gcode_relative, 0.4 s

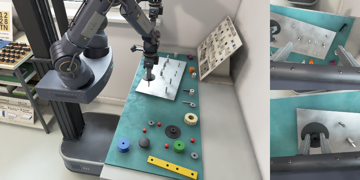R 403 -4 105, 0 0 -100, 5 100 0, 23. L 397 203 283, 0 0 -100, 0 100 0, 110. Base. Camera 461 -833 714, -12 74 -66, 99 16 0

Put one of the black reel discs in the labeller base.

T1 G91 G1 X2.2 Y-1.2 Z-2.7 A0.0 B0.0 C0.0 S0.0
